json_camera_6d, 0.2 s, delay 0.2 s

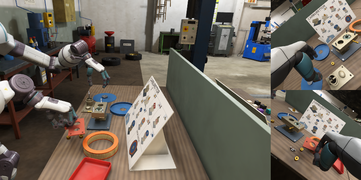R -307 167 821, 10 91 41, 98 -15 10, 0, tips 24 46 133, 27 69 136, 9 56 79. L -243 -38 1196, -3 93 38, -99 -9 14, 70, tips 21 -12 153, 34 -103 155, 9 -103 155. Base. Camera 578, 3 -93 -38
{"right": {"position": [-0.307, 0.167, 0.821], "rotation": [-0.157, -0.395, 0.905, 0.983, -0.151, 0.105], "gripper": 0.000, "thumb": [0.024, 0.046, 0.133], "index": [0.027, 0.069, 0.136], "middle": [0.009, 0.056, 0.079]}, "left": {"position": [-0.243, -0.038, 1.196], "rotation": [-0.165, 0.368, -0.915, -0.986, -0.088, 0.143], "gripper": 0.070, "thumb": [0.021, -0.012, 0.153], "index": [0.034, -0.103, 0.155], "middle": [0.009, -0.103, 0.155]}, "base": [0.000, 0.000, 0.000]}

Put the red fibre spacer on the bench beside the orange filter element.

{"right": {"position": [-0.329, 0.255, 0.791], "rotation": [-0.226, -0.395, 0.891, 0.970, -0.178, 0.167], "gripper": 0.000, "thumb": [0.027, 0.066, 0.122], "index": [0.031, 0.049, 0.123], "middle": [0.009, 0.056, 0.078]}, "left": {"position": [-0.243, -0.037, 1.197], "rotation": [-0.165, 0.369, -0.915, -0.986, -0.089, 0.141], "gripper": 0.070, "thumb": [0.021, -0.012, 0.153], "index": [0.034, -0.103, 0.155], "middle": [0.009, -0.103, 0.155]}, "base": [0.000, 0.000, 0.000]}
